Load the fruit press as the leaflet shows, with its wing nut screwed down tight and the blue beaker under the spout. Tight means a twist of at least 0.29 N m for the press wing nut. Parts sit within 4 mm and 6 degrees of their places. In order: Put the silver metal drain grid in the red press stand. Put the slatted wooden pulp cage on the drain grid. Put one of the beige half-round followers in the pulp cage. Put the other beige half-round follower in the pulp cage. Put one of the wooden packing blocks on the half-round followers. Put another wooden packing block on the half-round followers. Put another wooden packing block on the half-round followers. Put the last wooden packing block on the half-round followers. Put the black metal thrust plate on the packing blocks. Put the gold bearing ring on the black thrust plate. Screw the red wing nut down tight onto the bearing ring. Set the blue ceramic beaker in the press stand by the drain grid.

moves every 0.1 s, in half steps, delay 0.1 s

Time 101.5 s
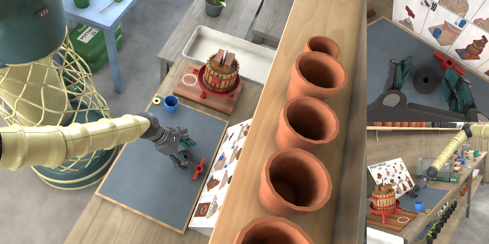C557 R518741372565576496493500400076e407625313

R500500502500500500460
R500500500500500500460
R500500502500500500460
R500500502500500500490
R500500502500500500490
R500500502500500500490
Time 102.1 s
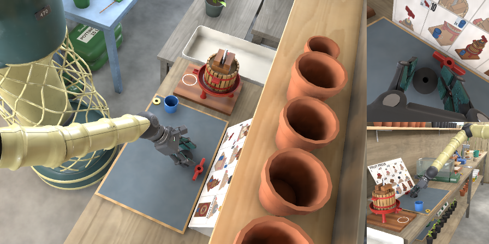C557 R518741372565576496493500400057e407624313

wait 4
R502484502
R504464506
R507438518e502456506
R513420533
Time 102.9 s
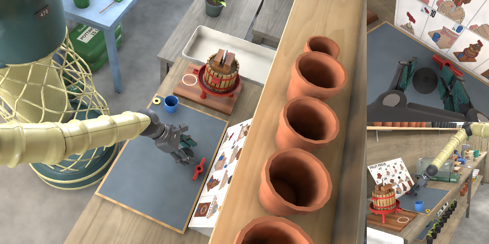C557 R518736373565576496493500400057e407621314

R518414549500500500500
R526416563
R531420575e538442541
R533424581e542450546
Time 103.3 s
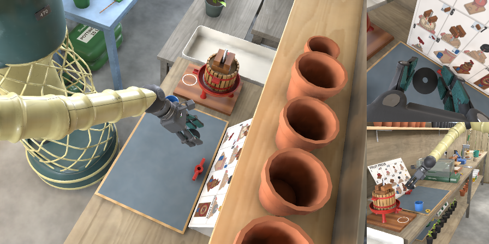C557 R523718385565576496493500400057e411608319

R535428583e544452550
R535430587e546452556
R535430589e544454558
R535432589e544456562
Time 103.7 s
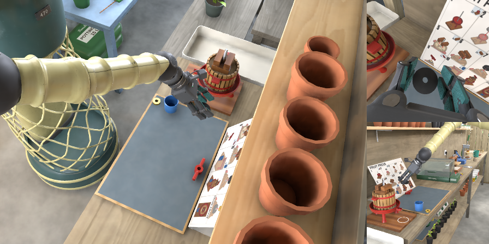C557 R530702403565576495493500400057e421597330

R535432589e542456564
R535434589e540460566
R535438589500498500500e538464565
R535444589e538470567
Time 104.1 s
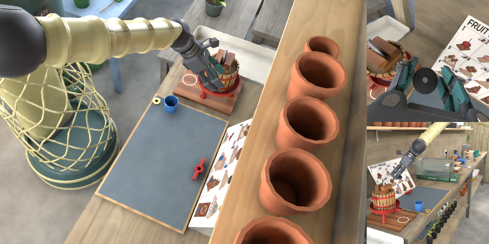C557 R538688423565576495493500400057e431588344

R535452587e538478567
R535460587e538486567
R533472583e538494565
R529484577e536500561
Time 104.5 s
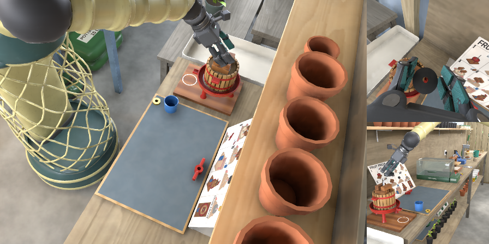C557 R546679442565576496494500400057e439583359

R522494559e528504547
R515498539
R507500516
R500500504
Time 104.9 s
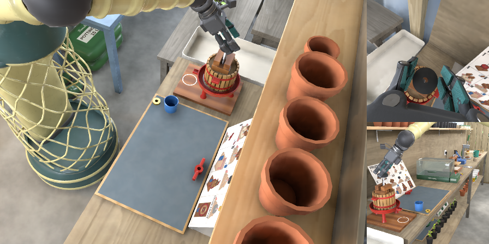C557 R550678454565576496494499400057e446583370

hold
hold
hold
hold
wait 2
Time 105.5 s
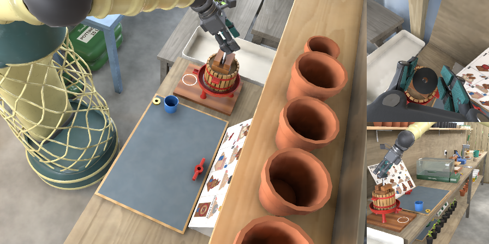C557 R550678454565576496494500400057e446583370

hold
R500506500
R500514500
R500516500
R498516500
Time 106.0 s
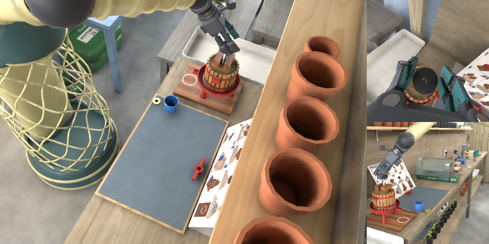C557 R550679453565576496494500400057e446584371

R498518502e506516498
R498522500
R500526500
R500524500
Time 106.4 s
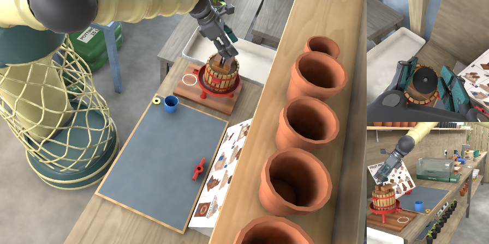C557 R550685454565576496494500400057e447587371

R500524500
R500522500e506518498
hold
R500502500
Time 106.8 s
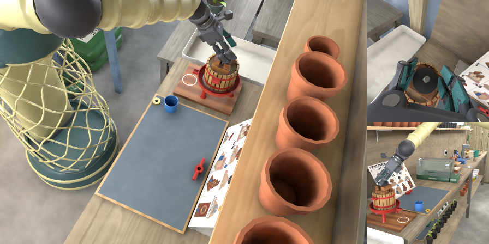C557 R550690454565576496494500400057e449590371

hold
hold
hold
hold
hold
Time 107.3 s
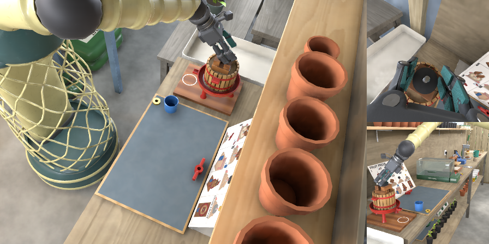C557 R550690454565576496494500400057e449590371

R500500500500500500510
hold
hold
hold
hold
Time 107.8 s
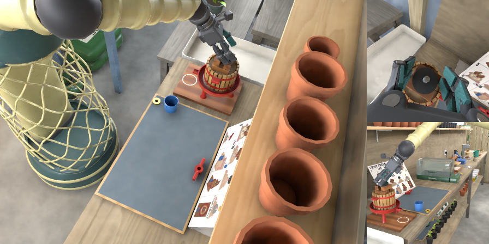C557 R550690453565576496494500400068e449590371

hold
R486488501
R470480499500502500500
R446486492500504498500e481480477
R425506485500508496500e481490469
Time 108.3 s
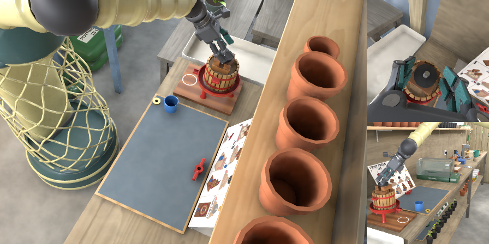C557 R546687453565576495493500400068e448588370

R413530479500510496500e485504469
R413552475498512496500e493518474
R413566473498514494500e499534474
R415572473498514494500e505542478
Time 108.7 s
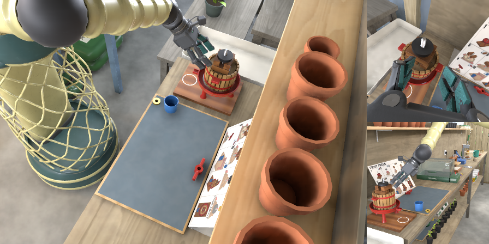C557 R527695448568573490485500401068e444588363

R417574475498512496500e507548480
R421574475498512496500e509552484
R423572477498512496500e510552490
R425570477498510496500e510554492
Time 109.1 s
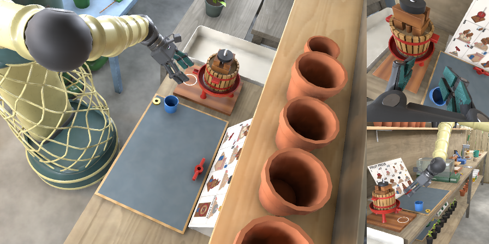C557 R509711442569570483476500403068e445599358

R429568479498508496500e510558494
R433568479498508498500e510560496
R437564480498508498500e508556494
R443556484498508498500e508554498
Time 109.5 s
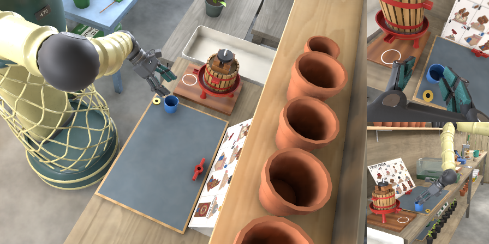C557 R493726438570568478470500405068e447611356

R456544488e506540500
R470530493500502500500e502528498
R486514497500502500500
hold
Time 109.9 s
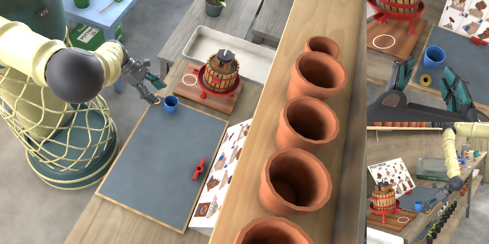C557 R485734435570567476467500405068e448620356

R500500500
hold
hold
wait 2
R504512498500500500484
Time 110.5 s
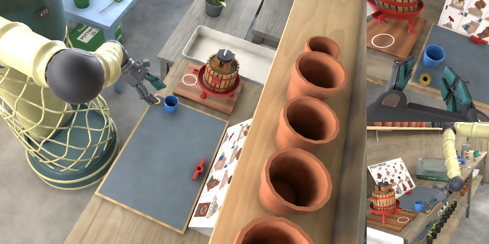C557 R485734435570567475467500406068e448621356

R508524494
R506528494
R502524498e502522502
R500514500e500518500
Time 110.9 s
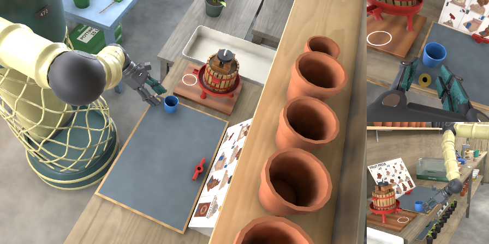C557 R486739434570567475467500406052e449623356

hold
hold
hold
hold
R500500500500500500460
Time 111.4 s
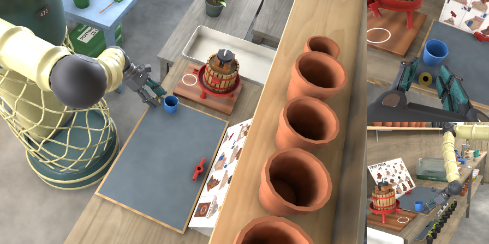C557 R486740434570567475467500406052e449626356

R500500500500500500460
R500500502500500500460
R500500502500500500466
hold
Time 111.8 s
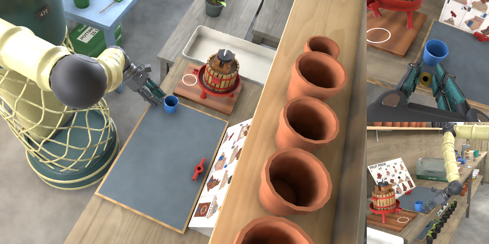C557 R486741434570567475467500406030e449626356

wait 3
R502480500
R508458502
R518432507500498500500e490442494
R532414511500494500500e484428491
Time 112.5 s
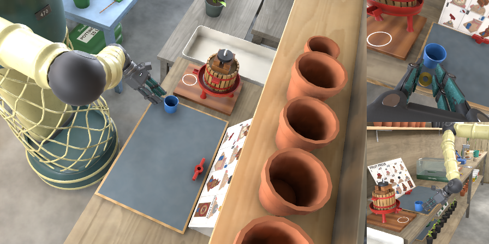C557 R487736434570567475467500406030e449621356

R548404514500492500500e482418497
R559402518500492500500e482416501
R571404523500490500500e482420503
R577406525500488500500e482426505
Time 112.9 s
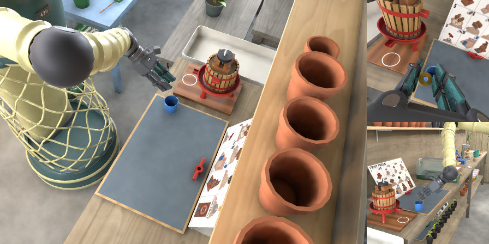C557 R496716437571567479472500404030e445604355

R581408525500488500500e482432507
R583412525500488500500e484440511
R583416527502486500500e485446513
R585420527502486498500e491454520
